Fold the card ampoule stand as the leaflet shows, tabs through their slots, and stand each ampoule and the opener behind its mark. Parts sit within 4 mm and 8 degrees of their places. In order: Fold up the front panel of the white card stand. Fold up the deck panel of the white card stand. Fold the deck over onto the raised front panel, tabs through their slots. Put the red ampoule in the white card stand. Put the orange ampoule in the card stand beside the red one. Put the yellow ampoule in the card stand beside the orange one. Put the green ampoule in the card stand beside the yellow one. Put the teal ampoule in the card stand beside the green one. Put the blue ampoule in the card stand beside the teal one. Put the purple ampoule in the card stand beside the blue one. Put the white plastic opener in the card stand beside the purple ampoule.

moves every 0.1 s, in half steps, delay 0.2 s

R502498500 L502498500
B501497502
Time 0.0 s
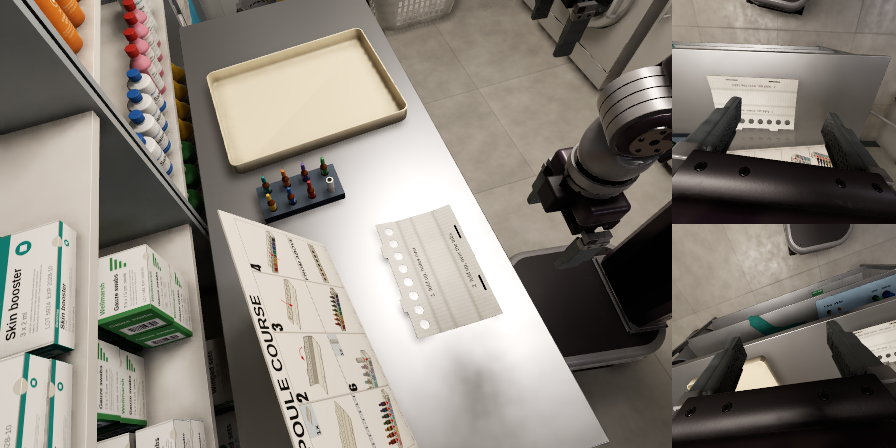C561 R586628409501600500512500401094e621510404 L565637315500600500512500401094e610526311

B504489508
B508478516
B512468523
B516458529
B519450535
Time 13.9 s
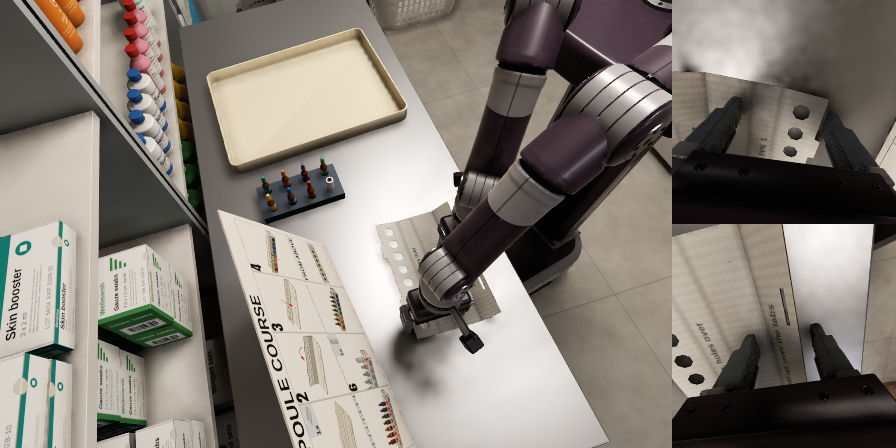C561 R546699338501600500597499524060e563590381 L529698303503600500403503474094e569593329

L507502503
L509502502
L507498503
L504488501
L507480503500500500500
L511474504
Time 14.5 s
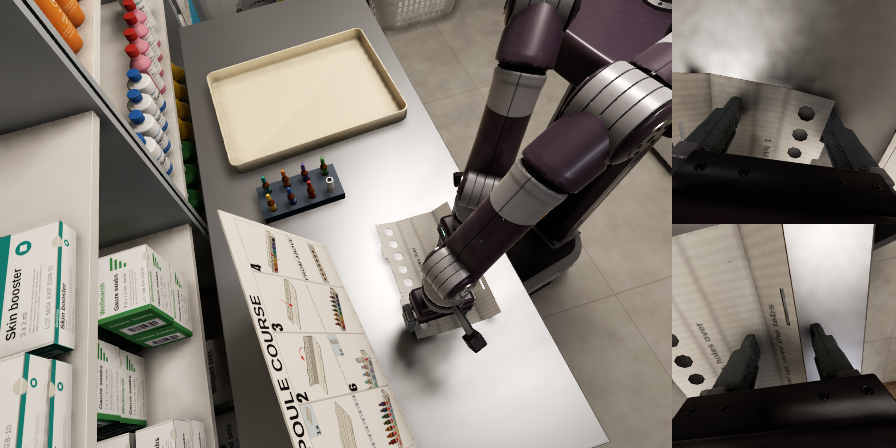C561 R546699338501600500597499524060e563590381 L530698303503600500403503474094e570591329

L515468505500500500500
L524464508500500502500
L532464510
R501520506 L543468512500500500500
L547472514500500500500
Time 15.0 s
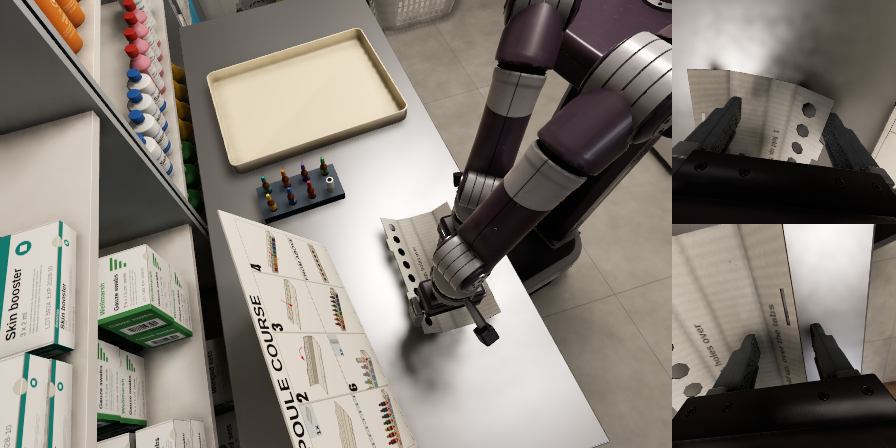C561 R546699338501600500597499524060e563590381 L534691304501600500403501474094e572582329

L545478512500500500500
L541484511
L536492510
L532498508
L524500508
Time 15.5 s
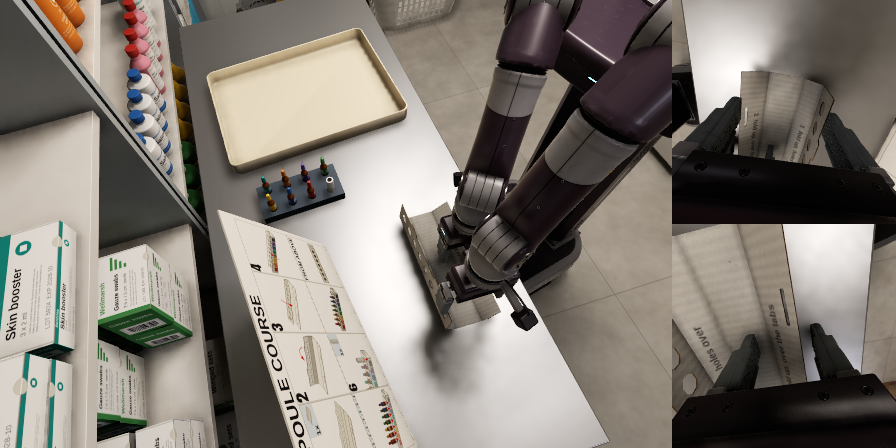C561 R546699338501600500597499524060e563590381 L545684307500600499403499474094e578569330

L511502504
L483504497
L457508490
L436512483500500500500
L427514481
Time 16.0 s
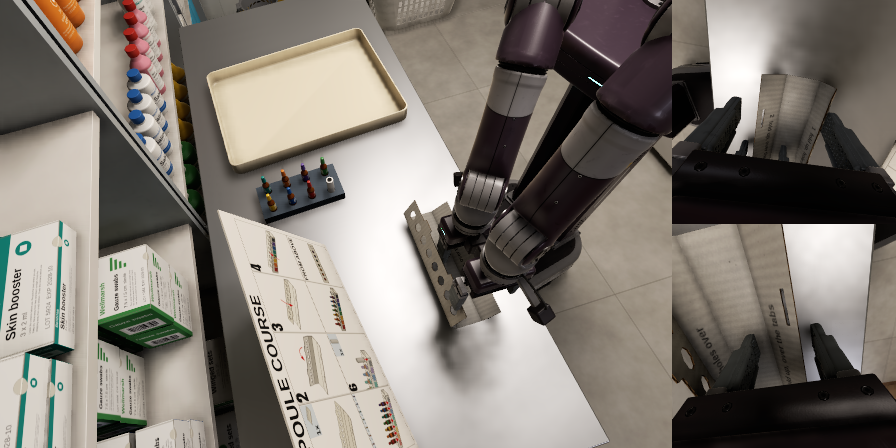C561 R546699338501600500597499524060e563590381 L549684308500600500403500474094e579567330

L432520482499500504500
R501516506501500496500 L447530487
R501500506499500508500 L468540492497500507500
R501484504496500521500 L485546497
R505474503493500528500 L496540501499500504500
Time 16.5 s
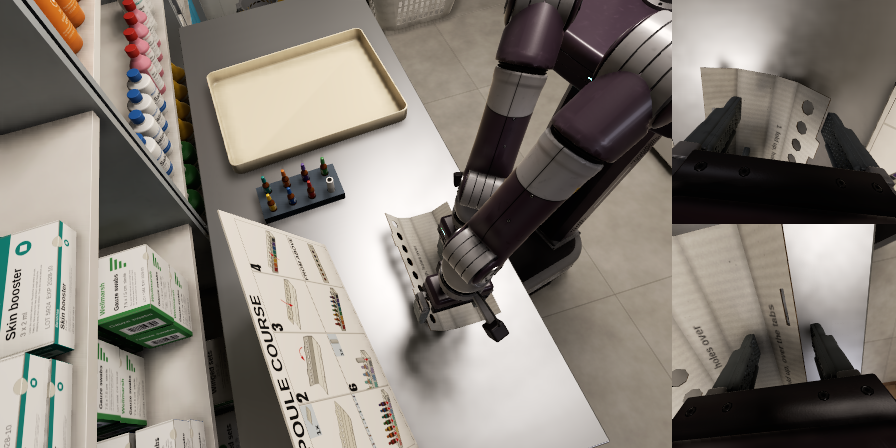C561 R546699338501600500597499524060e563590381 L533689304499600500403499474094e573580329

R507472505490500532500 L501530504
R507478505490500534500 L503522504
R505482503492500534500 L500518502
R502488500493500528500 L498510500
R500494498494500523500
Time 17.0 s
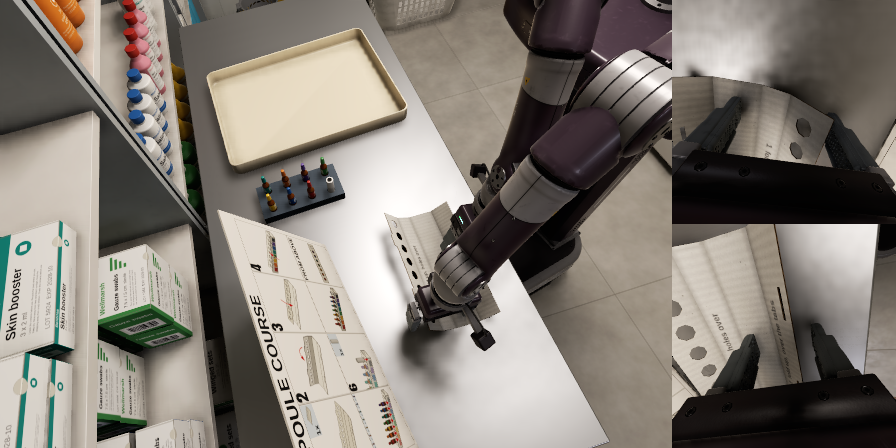C561 R547695339475597494594526524061e572582381 L531699303497600499403496474094e571588329

R498496500494500521500
R498496502495500519500
R498494500496500511500
hold
hold
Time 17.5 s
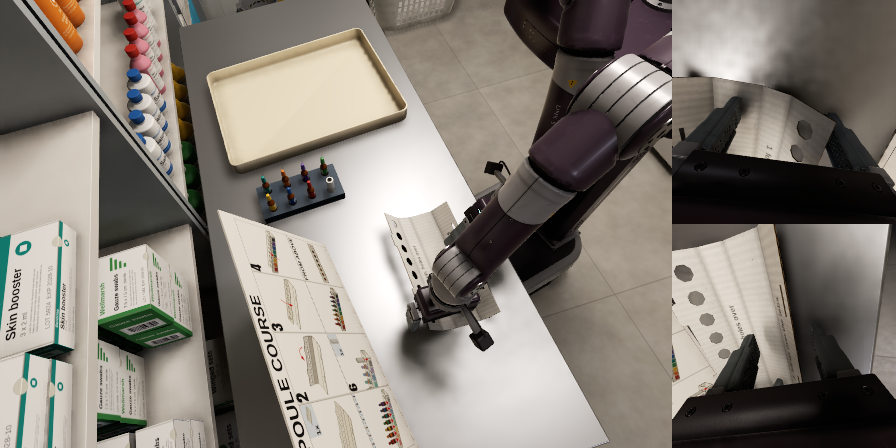C561 R547693338455588488586547522061e580583382 L531699303498600499403498474094e571589329

R500500502
hold
hold
R500500502
R500502502
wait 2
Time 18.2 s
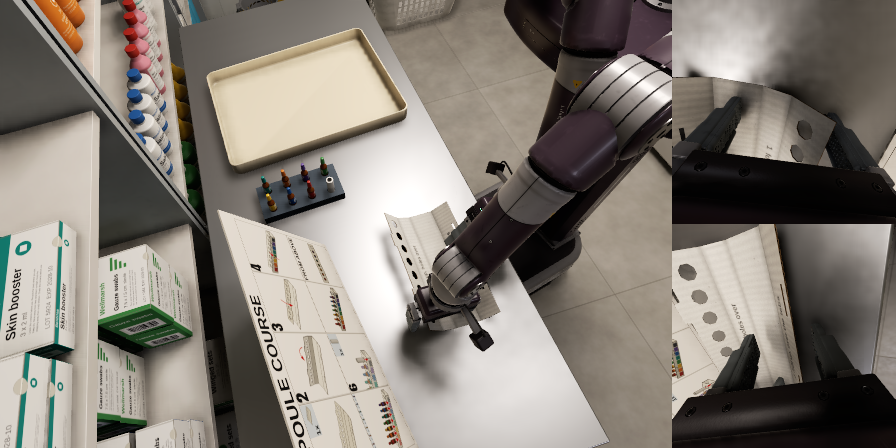C561 R547693338453588488585548522061e580584382 L531699303498600499403498474094e571589329

hold
R498496500500500500460
R496494501500500500460
R496496501500500500460
R498498500500500500479
hold
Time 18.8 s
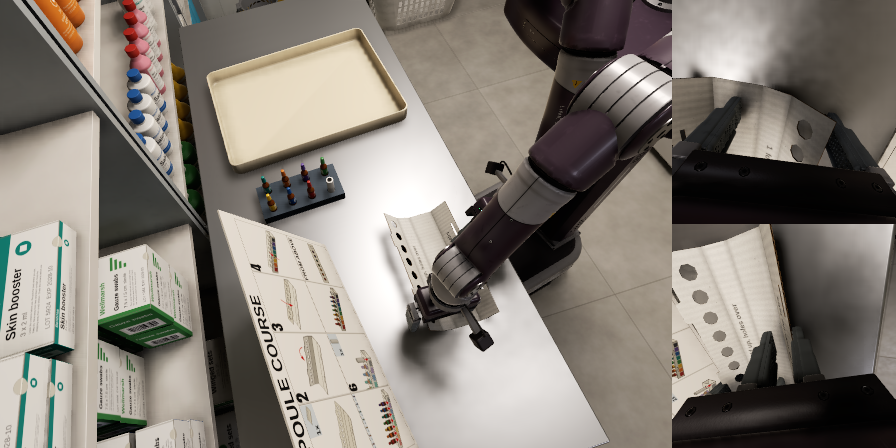C561 R546692338453588488585548522021e580583382 L531699303498600499403498474094e571589329

L500504502
R500500500500502500500 L502484502500500498500
L505462503501500494500
L505444505501500494500
L507442505
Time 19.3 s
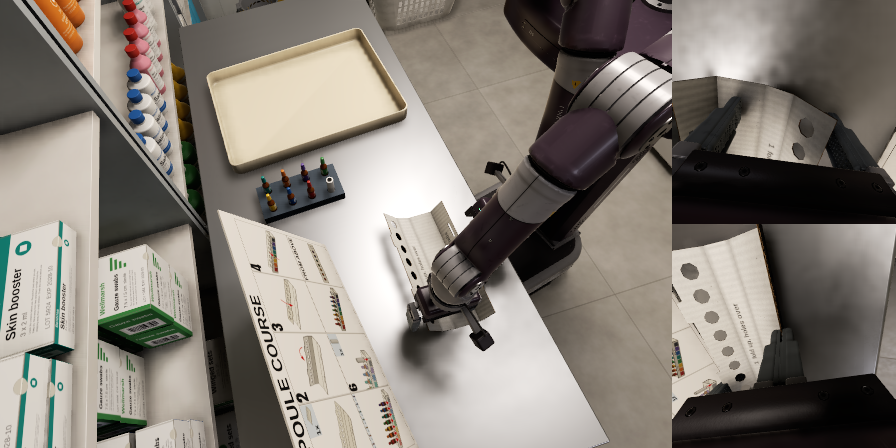C561 R546692338453587488585548522000e580583382 L532697303500600500403500474094e571588329

L507462505
hold
L500498502
hold
hold
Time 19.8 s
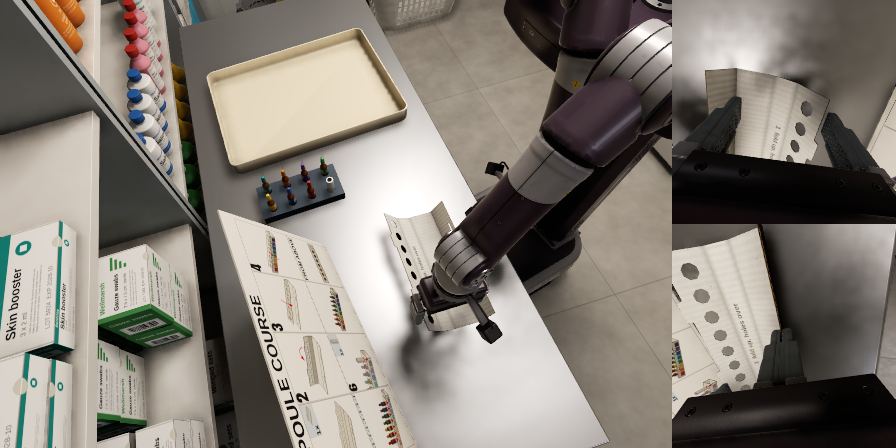C561 R546692338453587488585549522000e580583382 L533688304502600500403502474094e572580330

hold
L503498504
L503496504
hold
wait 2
L505496503
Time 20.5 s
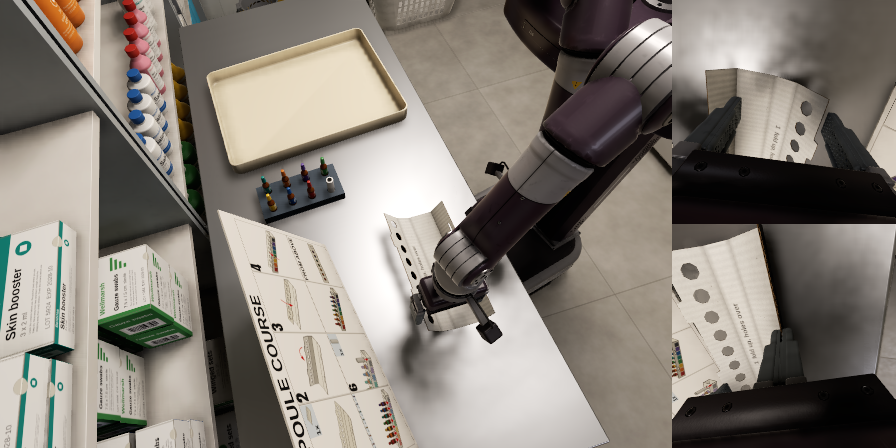C561 R546692338453587488585549522000e580583382 L533688304502600500403502474094e572580330

L511494504500502500500
L520490507
L530486511500500502500
L543480514
L552478515498500502500
L558486516
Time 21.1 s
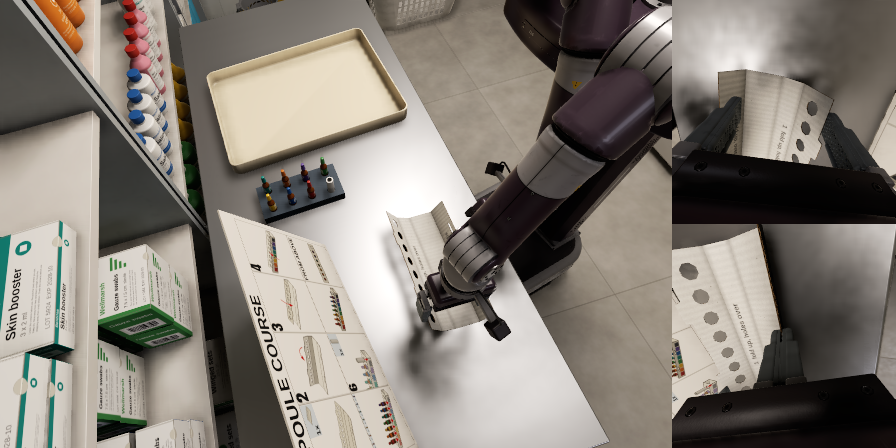C561 R546692338453587488585549522000e580583382 L537686305501600500403501475094e574576330

L560496517
L558510518502500498500
R501500504500500498500 L554520516
R498498502502500489500 L541526513
R496498503505502481500 L528526509
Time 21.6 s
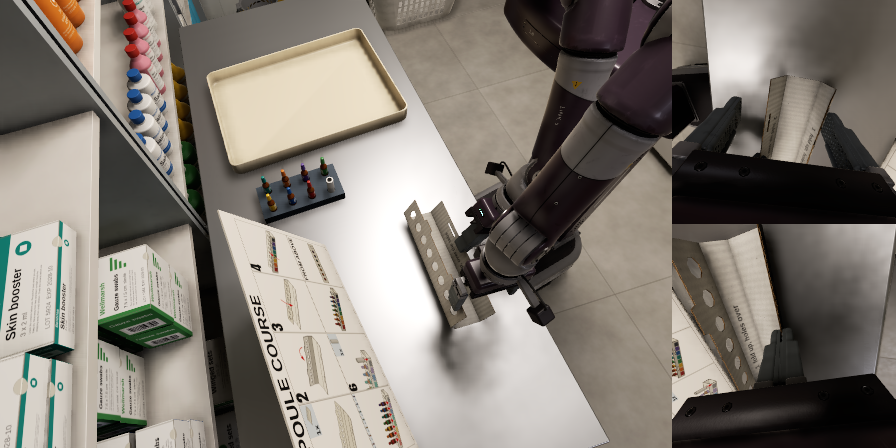C561 R546692338453587488585549522000e580583382 L551684309499600499403499475094e580566330

R494498501504500479500 L516526507
R494498501504500479500 L507524505
R496498501503500485500 L503514504
L500504502
hold
